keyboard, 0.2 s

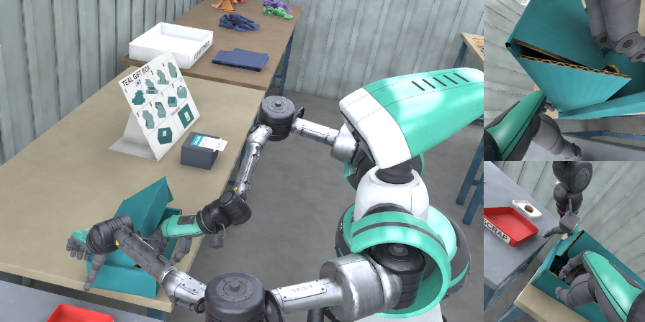R -83 795 880, -21 98 2, -97 -22 11, 16, tips 15 31 124, 21 62 125, 4 62 125, -12 63 122, -28 65 110. L -262 822 848, -31 94 -11, 33 0 -94, 85, tips 15 3 125, 21 -97 125, 4 -96 126, -12 -98 122, -27 -97 106. Base. Camera 1683, 6 50 86, 99 -12 0

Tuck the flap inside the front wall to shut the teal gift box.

L> d8 r19 i1 l2 x1
